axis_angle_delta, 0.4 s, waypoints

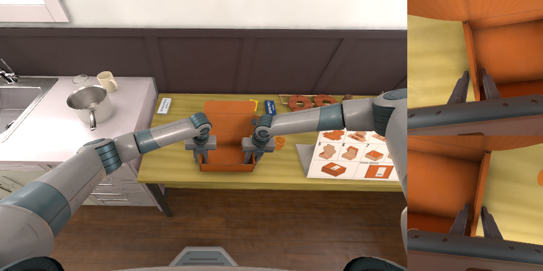R 562 -226 825, -1 1 -100, 0 -100 -1, 32. L 572 13 828, 0 0 -100, -1 -100 0, 32. Base. Head 0 52. Camera 132 -1 1586, 61 0 -79, 0 -100 0

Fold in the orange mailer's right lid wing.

right position: 0.3 0.0 3.1; rotation: 0.16 -0.99 0.05 0.5; gripper: 3.5
left position: 0.0 0.1 3.1; rotation: 0.31 -0.02 -0.95 0.2; gripper: 3.2
base: 0.0 0.0 0.0
